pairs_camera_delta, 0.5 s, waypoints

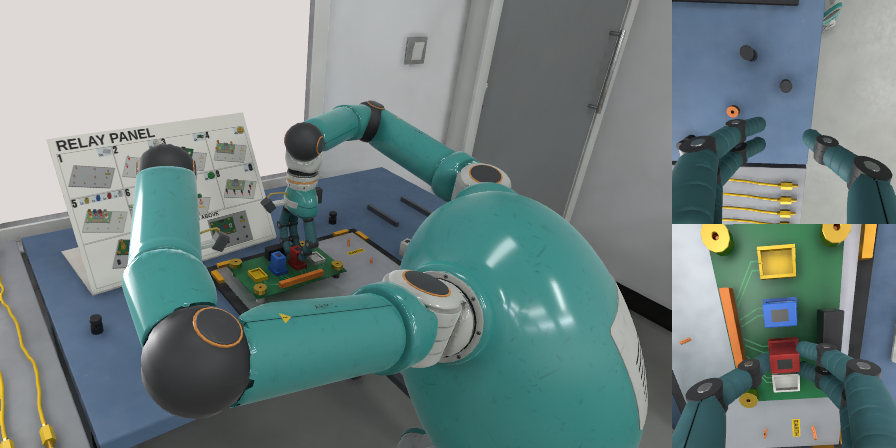R -78 54 1106, -8 88 46, -56 -42 71, 22, tips 0 -19 145, 12 20 146, -12 20 146. L -233 142 785, -9 88 46, 56 42 -71, 37, tips 0 28 145, 12 -26 146, -12 -26 146. Base. Camera 623, 8 -89 -46

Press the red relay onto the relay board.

R: rotation rx=+0.0 ry=-0.8 rz=-0.4 grip=-15 thumb thumb_x=+0 thumb_y=+21 thumb_z=-10 index index_x=+0 index_y=-17 index_z=-6 middle middle_x=+0 middle_y=-18 middle_z=-7 | L: position x=+0 y=+0 z=+0 thumb thumb_x=+0 thumb_y=-1 thumb_z=+0 index index_x=+0 index_y=+0 index_z=+0 middle middle_x=+0 middle_y=+0 middle_z=+0 | base forward=+0 left=+0 turn_left=+0.0
